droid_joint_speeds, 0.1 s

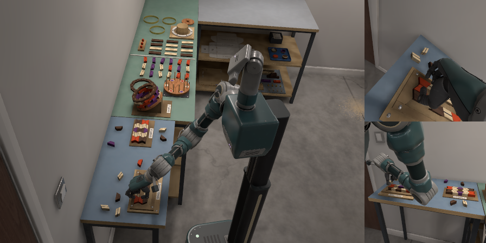R joints 22 12 -48 104 -6 -89 62, 496 23 47, 0 7 -100, 98 -21 -2, 13, tips 17 26 107, 18 65 108, 6 44 65, -10 41 57, -22 40 52. Torso joints 826. Base. Camera 570 1023 1433, -18 -72 -67, -98 20 5

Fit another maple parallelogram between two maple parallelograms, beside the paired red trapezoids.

[0.35, -0.23, -0.04, -0.66, 0.05, 0.24, -0.11, 0.79, 0.000, 0.000, 0.000, 0.000, 0.000, 0.000, 0.000, -0.004, 0.017, 0.000, 0.000, 0.000, 0.000, -0.006, 0.017, 0.000, 0.000, 0.000, 0.00]
